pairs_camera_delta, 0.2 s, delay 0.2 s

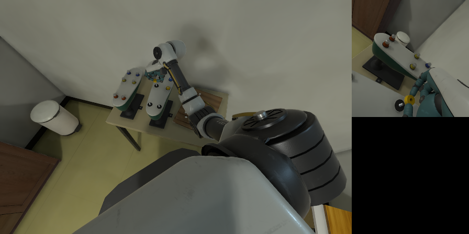R -108 -191 755, 0 48 88, -96 -24 13, 7, tips 18 31 106, 18 62 108, 6 45 63, -10 42 56, -22 42 51. Base. Head -33 61. Camera 785, 0 -48 -88

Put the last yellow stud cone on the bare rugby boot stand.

position x=+2 y=+3 z=+5 rotation rx=+0.1 ry=-0.1 rz=+0.0 grip=-7 thumb thumb_x=+0 thumb_y=+5 thumb_z=-3 index index_x=+1 index_y=-7 index_z=-3 middle middle_x=+0 middle_y=-1 middle_z=+1 ring ring_x=+0 ring_y=+0 ring_z=+1 little little_x=+1 little_y=+0 little_z=+0 | base forward=+0 left=+0 turn_left=+0.0
